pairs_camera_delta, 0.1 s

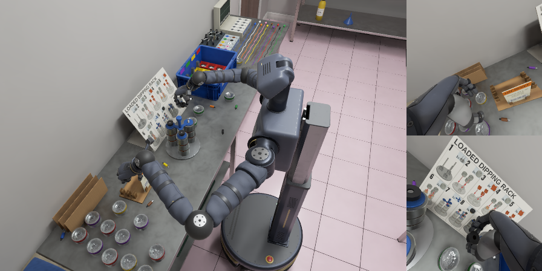R -118 -179 1710, 4 68 73, -94 -22 26, 24, tips 15 27 124, 24 65 125, 5 68 125, -10 42 56, -22 42 51. L -301 180 1279, 6 59 80, 98 12 -17, 42, tips 15 -18 124, 23 -75 125, 6 -76 125, -10 -40 66, -21 -39 59. Base. Camera 1305, -4 -67 -74

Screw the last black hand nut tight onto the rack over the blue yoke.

R: position x=-23 y=-15 z=-11 rotation rx=+0.2 ry=+4.4 rz=+4.8 grip=-15 thumb thumb_x=+3 thumb_y=+28 thumb_z=-10 index index_x=-3 index_y=-16 index_z=-6 middle middle_x=+0 middle_y=-15 middle_z=-6 ring ring_x=+0 ring_y=+0 ring_z=+0 little little_x=+1 little_y=-1 little_z=+1 | L: position x=+0 y=+0 z=+0 rotation rx=+0.0 ry=+0.0 rz=+0.0 grip=+1 thumb thumb_x=+0 thumb_y=+0 thumb_z=+0 index index_x=+0 index_y=+0 index_z=+0 middle middle_x=+0 middle_y=+0 middle_z=+0 ring ring_x=+0 ring_y=+0 ring_z=+0 little little_x=+1 little_y=+0 little_z=-1 | base forward=+0 left=+0 turn_left=+0.0
